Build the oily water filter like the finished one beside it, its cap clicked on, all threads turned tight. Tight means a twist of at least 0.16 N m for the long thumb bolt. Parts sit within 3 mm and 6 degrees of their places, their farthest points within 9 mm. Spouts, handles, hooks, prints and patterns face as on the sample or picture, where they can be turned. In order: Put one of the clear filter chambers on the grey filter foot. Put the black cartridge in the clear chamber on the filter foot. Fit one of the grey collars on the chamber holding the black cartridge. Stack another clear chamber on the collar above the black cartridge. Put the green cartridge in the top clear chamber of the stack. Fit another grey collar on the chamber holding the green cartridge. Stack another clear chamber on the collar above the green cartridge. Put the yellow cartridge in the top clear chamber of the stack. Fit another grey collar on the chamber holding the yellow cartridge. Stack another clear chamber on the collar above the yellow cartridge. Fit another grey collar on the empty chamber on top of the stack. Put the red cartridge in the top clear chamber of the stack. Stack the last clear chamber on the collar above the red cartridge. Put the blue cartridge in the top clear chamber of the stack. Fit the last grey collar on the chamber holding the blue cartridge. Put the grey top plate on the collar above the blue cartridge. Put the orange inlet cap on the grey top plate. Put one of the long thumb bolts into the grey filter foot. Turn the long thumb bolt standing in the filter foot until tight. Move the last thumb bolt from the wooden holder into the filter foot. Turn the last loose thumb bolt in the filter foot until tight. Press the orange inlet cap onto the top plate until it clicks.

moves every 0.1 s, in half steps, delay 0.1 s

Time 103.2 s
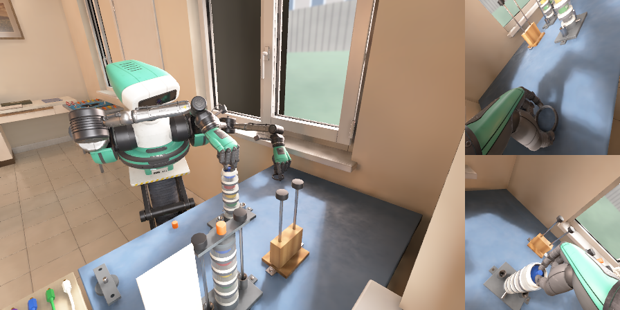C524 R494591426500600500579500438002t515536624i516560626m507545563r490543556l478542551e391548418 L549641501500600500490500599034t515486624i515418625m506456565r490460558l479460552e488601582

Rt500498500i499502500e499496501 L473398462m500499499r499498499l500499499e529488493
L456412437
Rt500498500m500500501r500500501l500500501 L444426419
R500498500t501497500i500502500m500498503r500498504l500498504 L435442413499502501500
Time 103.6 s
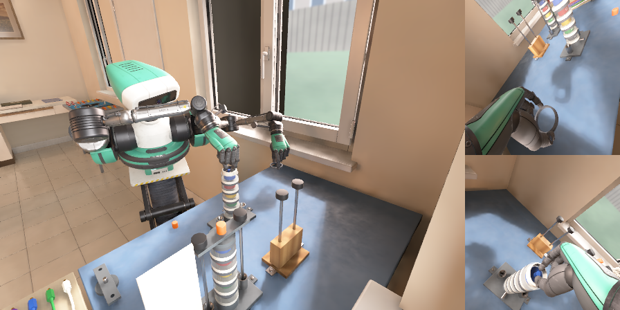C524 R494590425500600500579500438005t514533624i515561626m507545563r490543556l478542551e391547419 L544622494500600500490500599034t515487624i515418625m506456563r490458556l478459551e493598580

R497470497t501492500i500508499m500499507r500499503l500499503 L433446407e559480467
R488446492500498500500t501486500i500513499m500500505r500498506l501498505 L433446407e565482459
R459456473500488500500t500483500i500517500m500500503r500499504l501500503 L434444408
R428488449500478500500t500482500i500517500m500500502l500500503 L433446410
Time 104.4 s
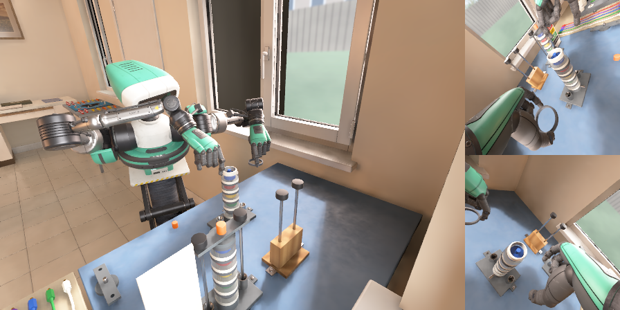C524 R477588413500600499589500454046t515505624i515589625m507544573r490540564l478540558e371551409 L517599457500600500491500600035t515487624i515418625m506455563r490458556l478459551e520584558

R409556434501470501500r500500502e402556479 L434446411499502501500
R408558433501472501500e406556489 L434446411
R408558433500472500500l500499501e411554498 L435448413
R408556433500470500500e418550505 L442454420
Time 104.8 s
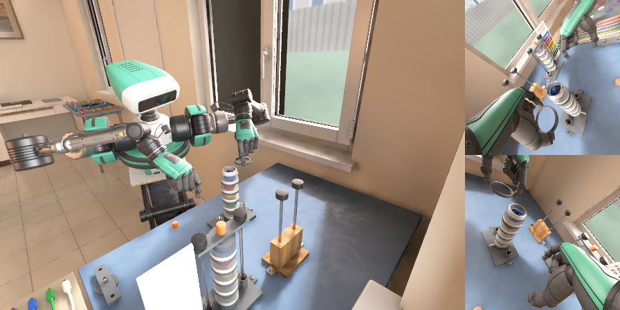C524 R458600399500600500596500473049t515503624i515590625m507544574r490540566l479540559e350564404 L504588438500600500491500600035t515487624i515418625m506455563r490458556l478459551e531575535

R408556433500470503500 L458476443
R409556434500470503500 L476498468
R412556434500470500500 L490508490
R411556433500470500500
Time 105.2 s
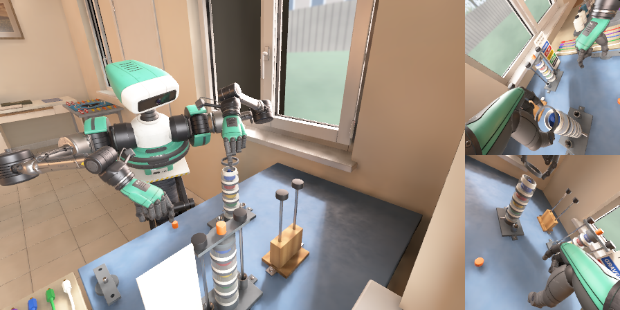C524 R439611385500600500600500494049t515503624i515590625m507544574r490540566l478539560e334574405 L495582426500600500491500600035t515487624i515418625m506455563r490458556l478459551e532568518

R408556433499470501500
R409556434499470501500e473524512 L500498500
R413554436499472501500e484518506 Le500494503
R422550442500474503500e496518504
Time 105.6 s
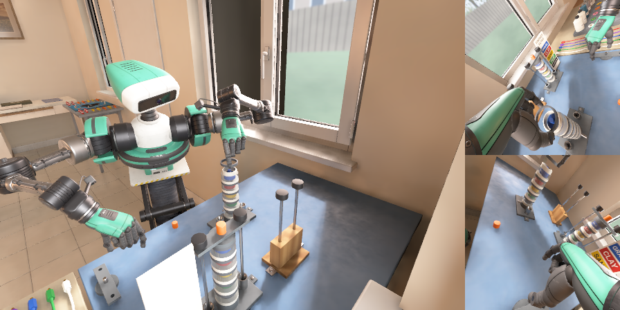C524 R421623371500600500599500515049t515503624i515590625m507544574r490540566l478539560e326582408 L494583426500600500491500600035t515487624i515418625m506455563r490458556l478459551e532569518

R445542461500482500500e500516500
R471534480500490500500
R489522491
R497506497499498501500
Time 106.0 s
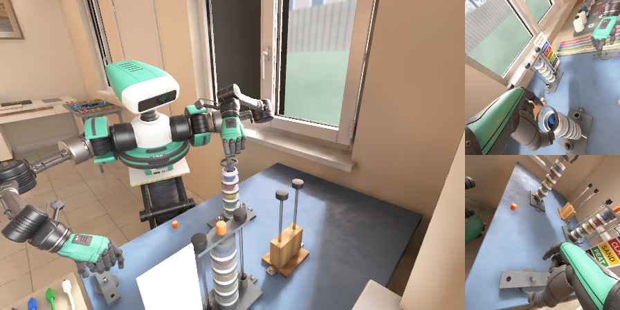C524 R409633362501600501596499528049t515503624i515590625m507544574r490540566l478539560e325585409 L494583426500600500491500600035t515487624i515418625m506455563r490458556l478459551e532568519

hold
hold
hold
hold
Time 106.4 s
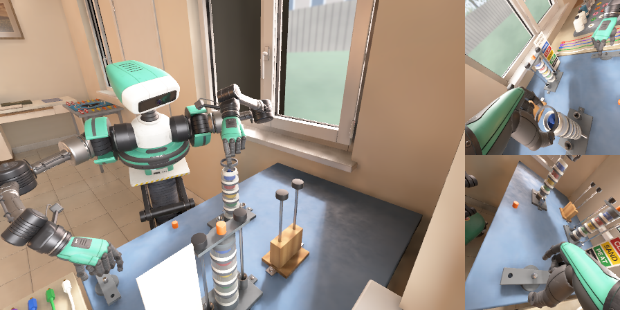C524 R408634362500600500596500529049t515503624i515590625m507544574r490540566l478539560e325585409 L494583426500600500491500600035t515487624i515418625m506455563r490458556l478459551e532568519

hold
R500512500 L499516501
R500528500 L499532501
R500540500 L499536501
R500542500 L499526499
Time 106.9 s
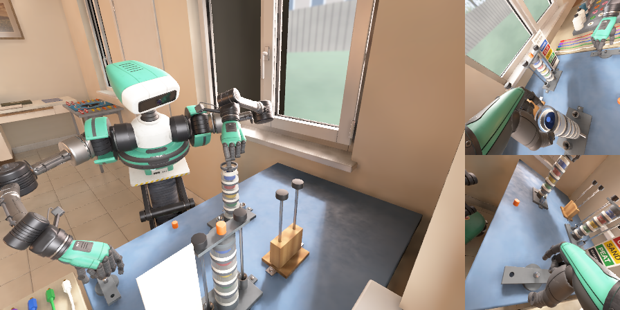C524 R408637362500600500596500529049t515503624i515590625m507544574r490540566l478539560e326586409 L494587426500600500491500600035t515487624i515418625m506455563r490458556l478459551e532569519

R500534500 L499520501
R499524501t500503500i500495500 L500518500
R501510501t500509500i500493500
R501504501500498500500t500511500i500493500 L499504501
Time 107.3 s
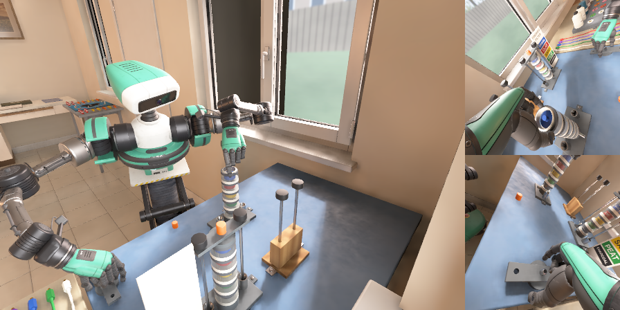C524 R408644362500600500596500529046t515505624i515588625m507544574r490540566l478539560e326589409 L494591425500600500491500600035t515487624i515418625m506455563r490458556l478459551e532571521

Rt500505500i500494500
Rt500499500i500494500
R497502500500498500500t500501500i500496500
Rt500506500i500493500m500500498r500500498l501501498
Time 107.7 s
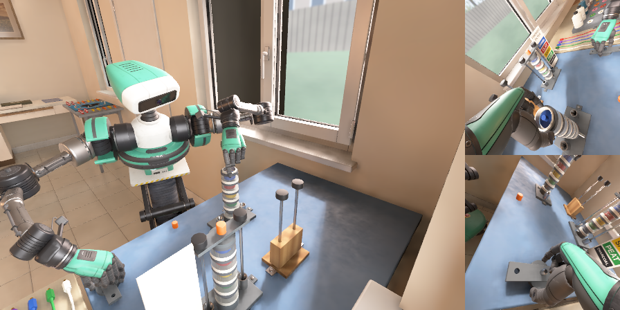C524 R408644362500600500595500530038t515510624i515582625m507544574r490540566l478539560e326589409 L494591426500600500491500600035t515487624i515418625m506455563r490458556l478459551e532571521

Rt500511500i501490500m500500497r500500497
R500502500m500500497l501500497
Rt500511499i501489499m500500497r500500497l501500497
R500502500m500500497r500500497
R500500500m500500497r500500497l500500498 Lt500492500i501508500r500499500
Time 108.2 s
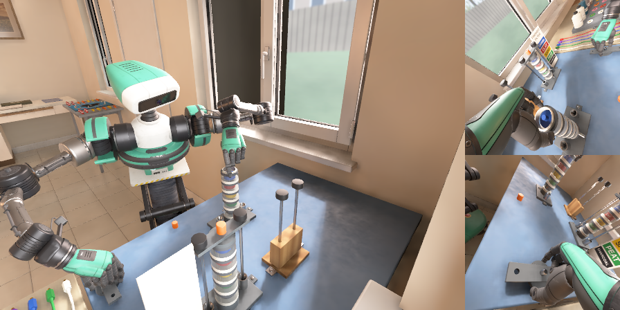C524 R408644362500600500595500531035t515512625i515581625m507544570r490540563l479539556e326589409 L494591426500600500491500600035t515487624i515418625m506455563r490458556l478459551e532571521

R500490500t501510499m500500497r500500497l500500498 Lt500497500i500503500
R503476503500502500500 Lt500501500i500499500r500501500
R519454526500512500500m500500497r500501497l500501498 Lt500501500i500499500r500501500
R538436552500526500500e473468512 L500500500t500502500i500498500
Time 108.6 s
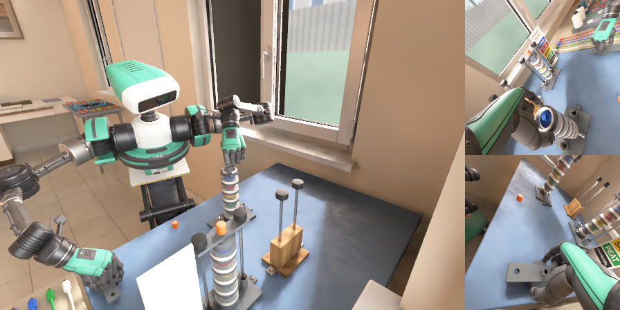C524 R408642362500600500595500530035t515512624i515581625m507544567r490540560l479540554e326589409 L494591425500600500491500600036t515488624i515418625m506455563r490458556l478459551e532571521

R552432574500536500500m500500497r500501498l500501498 Lt500502500i500498500
R560436586500542500500 L501494501t500506500i500495500m500500502r500500501l500501501
R563444592500544500500 L503472503t500507500i500494500m500501506r500502503l500501503
R564442590501544499500m500501499r500501499l500501499 L505446509t500496500i500504500m500501511r500501510l501502509
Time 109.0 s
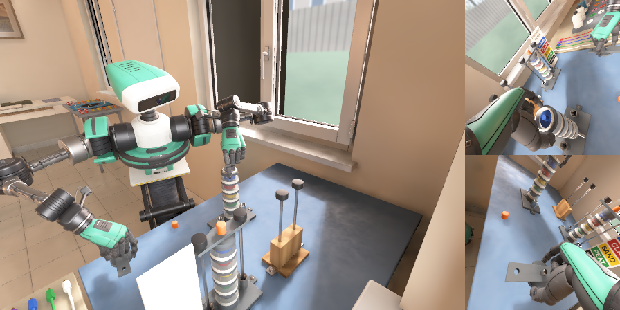C524 R418629376500600500600500508035t515512624i515581625m507544563r490541557l478541552e321583411 L494591426500600500491500600040t515490624i515414625m506455563r490458556l478459551e532570521

R567442588501544499500 L521442538500502500500t500488500i500512500
R570440585500546497500e536456483 L540454569500504500500i500513500
R575440581501546499500r499502499 L554482594500506500500t500490500i500511500
R579440577501546499500 L558506604500506500500t500499500i500503500r500500499
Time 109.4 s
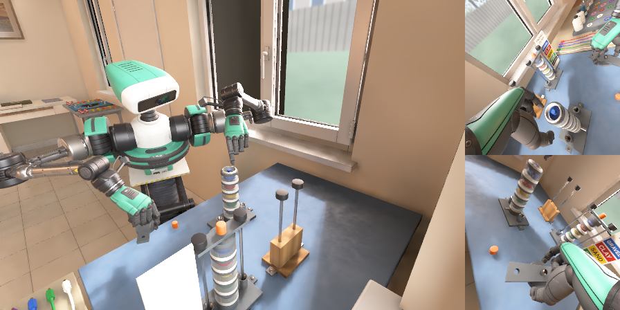C524 R432618393500600500597500476036t515512624i515581625m507545563r490542556l478542551e324576409 L498581433500600500493500600029t515484624i515422625m506457574r490460566l479461559e532570526

R585442568501546499500 L558520604501506501500t501495499i501507499m500500498r500500497l500500498
R590442562501548499500 L557522603503508500500t500499500i500502500m500500501r500501500l501500500
R593440556500548500500e629434492 L558522604501508499500t500499500i500502500m500500501r500500501l500500501e452554599
R596440550500546500500e636432508 L558522604501506499500t500495499i500505499m500500499r500500499l500500499e447556587
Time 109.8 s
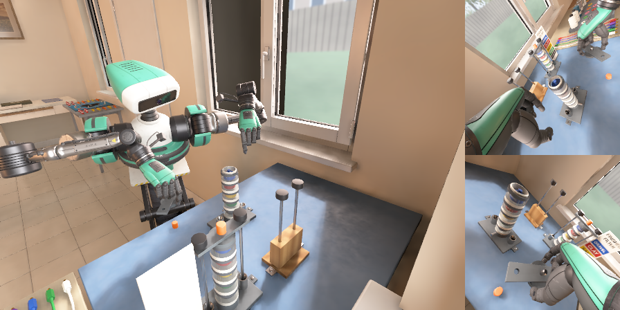C524 R449606408500600500584500446036t515512624i515581625m507545563r490543556l478542551e344566404 L510584454500600500498500600021t515479624i516430625m506457573r490460564l479461559e526580549

R599440545500546500500e638438522 L556520598500506500500t500499500i500501500m499500500r500500501l500500501e446552574
R602442539500546497500e637446539 L550520590500506500500t500495500i500504500m500500499r500500499l500500499e445542559
R602444536499544499500e635450555 L534524561503504500500t500501501i500497501m500500501r500500501l500500501e462530538
R602444536500542500500e630454570 L519524532503502500500m500500501
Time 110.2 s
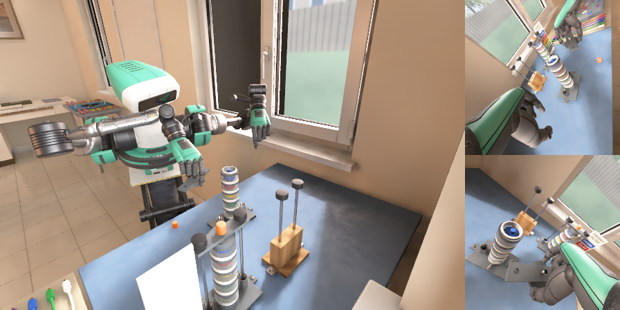C524 R469594417500600500562500422036t515512624i515581625m507545563r490543556l478542551e372553408 L521589474500600499503501600018t515477624i516431625m506457573r490460565l479461559e514590565

R599446534500542500500e621450590 L507514510
R591452530499538499500e607460595 Li499499500
R563472524497528497500 L497500500
R535496514500516497500
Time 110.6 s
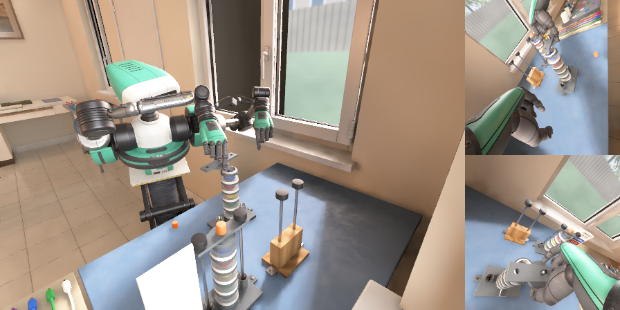C524 R489583424499600500536501407036t515512624i515581625m507545563r490543556l478542551e397544425 L524592478500600500504500600019t515477625i516429625m506457574r490460566l478461560e511593568

R513506502
hold
R499498499499500499500
hold
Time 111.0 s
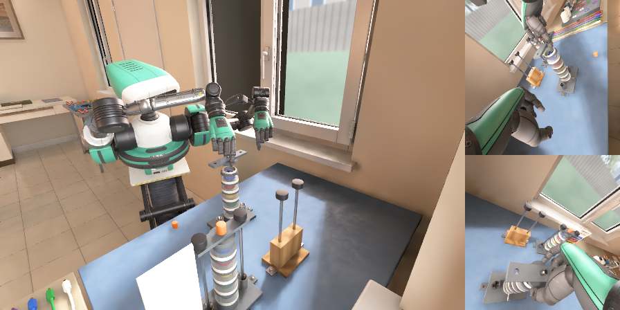C524 R494583426500600500530501404036t515512624i515581625m507545563r490543556l478542551e403544430 L524592478500600500503500600019t515477625i515429625m506457574r490460566l478461560e511592568

hold
hold
hold
R501514499
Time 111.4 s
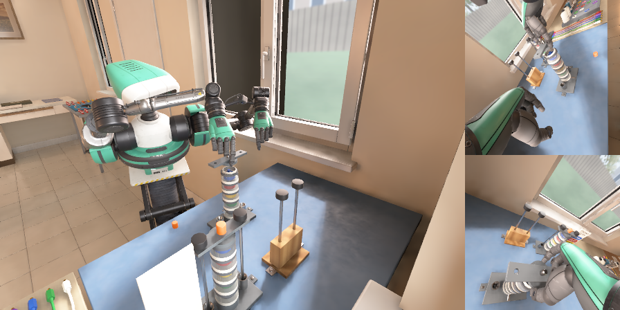C524 R494583426500600500529500404036t515512624i515581625m507545563r490543556l478542551e403544430 L524592478500600500503500600019t515477625i515429625m506457574r490460566l478461560e511592568

R501526499
R500532500
R499528499
R499522499
